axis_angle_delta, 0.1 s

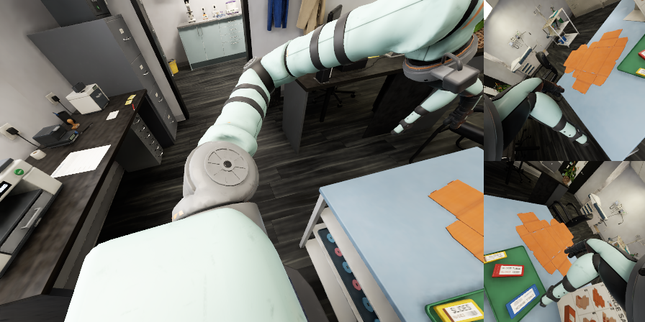R 474 -212 341, 0 0 -100, 97 26 0, 81, tips 13 -10 103, 18 89 104, 3 90 105. L 472 218 341, 0 0 -100, -97 25 0, 81, tips 13 10 103, 18 -89 104, 3 -90 105. Base. Head 72 45. Camera 96 79 567, 11 67 -73, 94 -31 -14

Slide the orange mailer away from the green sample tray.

right position: -0.1 0.0 0.0; rotation: 0.70 -0.71 0.00 0.1; thumb: 0.0 0.0 0.0; index: 0.0 0.0 0.0; middle: 0.0 0.0 0.0
left position: -0.1 0.0 0.1; rotation: 0.63 -0.78 0.01 0.1
base: 1.7 4.7 -0.9
